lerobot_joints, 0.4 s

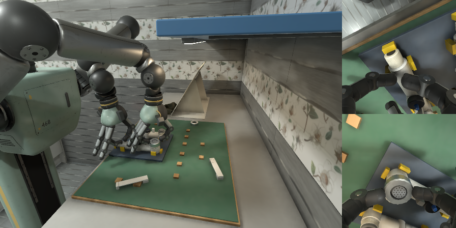R joints 127 5 -113 90 -72 38 -41, 505 9 63, -3 -2 -100, -82 -57 4, 32, tips 0 -26 129, 23 82 143, 0 24 130, -23 86 142. L joints 134 11 -103 127 -67 23 86, 383 10 49, 18 3 -98, 48 87 12, 4, tips 0 12 129, 23 -102 130, 0 -10 130, -23 -101 131. Torso joints 552. Base. Camera 684 -533 397, -20 91 -37, 98 20 -2
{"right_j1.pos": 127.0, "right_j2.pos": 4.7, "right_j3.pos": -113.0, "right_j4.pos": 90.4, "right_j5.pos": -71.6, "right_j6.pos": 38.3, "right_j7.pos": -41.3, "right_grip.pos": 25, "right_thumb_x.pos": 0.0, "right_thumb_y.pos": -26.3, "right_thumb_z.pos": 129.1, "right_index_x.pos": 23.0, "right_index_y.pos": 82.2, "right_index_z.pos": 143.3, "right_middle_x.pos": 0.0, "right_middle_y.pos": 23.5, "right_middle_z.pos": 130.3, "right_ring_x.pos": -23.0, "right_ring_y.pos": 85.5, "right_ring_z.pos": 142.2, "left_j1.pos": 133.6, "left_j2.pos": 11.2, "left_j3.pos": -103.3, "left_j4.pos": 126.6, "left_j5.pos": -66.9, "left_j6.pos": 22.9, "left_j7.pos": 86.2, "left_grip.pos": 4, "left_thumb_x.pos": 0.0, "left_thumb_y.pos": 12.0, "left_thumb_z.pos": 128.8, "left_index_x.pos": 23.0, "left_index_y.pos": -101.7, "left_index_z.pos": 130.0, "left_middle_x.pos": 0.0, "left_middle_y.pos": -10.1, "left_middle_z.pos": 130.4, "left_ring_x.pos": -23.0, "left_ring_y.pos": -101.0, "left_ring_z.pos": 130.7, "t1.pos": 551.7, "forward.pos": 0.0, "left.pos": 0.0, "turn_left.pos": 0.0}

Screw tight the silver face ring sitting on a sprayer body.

{"right_j1.pos": 127.3, "right_j2.pos": 4.5, "right_j3.pos": -113.5, "right_j4.pos": 90.5, "right_j5.pos": -71.1, "right_j6.pos": 38.6, "right_j7.pos": -44.2, "right_grip.pos": 23, "right_thumb_x.pos": 0.0, "right_thumb_y.pos": -25.9, "right_thumb_z.pos": 128.6, "right_index_x.pos": 23.0, "right_index_y.pos": 81.9, "right_index_z.pos": 143.7, "right_middle_x.pos": 0.0, "right_middle_y.pos": 23.0, "right_middle_z.pos": 129.8, "right_ring_x.pos": -23.0, "right_ring_y.pos": 86.4, "right_ring_z.pos": 141.2, "left_j1.pos": 133.3, "left_j2.pos": 11.1, "left_j3.pos": -103.6, "left_j4.pos": 126.7, "left_j5.pos": -66.8, "left_j6.pos": 22.5, "left_j7.pos": 86.3, "left_grip.pos": 8, "left_thumb_x.pos": 0.0, "left_thumb_y.pos": 12.3, "left_thumb_z.pos": 128.8, "left_index_x.pos": 23.0, "left_index_y.pos": -103.4, "left_index_z.pos": 129.1, "left_middle_x.pos": 0.0, "left_middle_y.pos": -15.5, "left_middle_z.pos": 134.5, "left_ring_x.pos": -23.0, "left_ring_y.pos": -102.8, "left_ring_z.pos": 129.0, "t1.pos": 551.4, "forward.pos": 0.0, "left.pos": 0.1, "turn_left.pos": 0.0}
